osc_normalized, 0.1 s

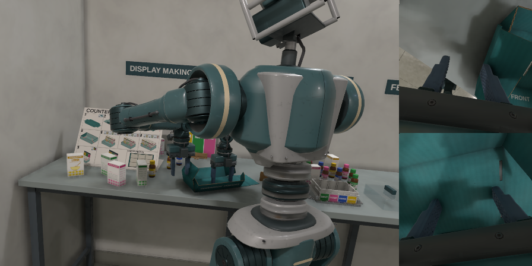R 466 -98 14, 0 0 -100, 3 -100 0, 81. L 465 111 71, 0 -1 -100, -1 -100 1, 50. Base. Camera -551 519 482, 88 -42 -21, -42 -91 7

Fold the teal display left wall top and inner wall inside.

[-0.002, -0.005, 0.056, 0.008, -0.004, -0.062, -0.49, 0.000, 0.000, 0.000, 0.000, 0.000, 0.000, 0.09, 0.000, 0.000, 0.000]
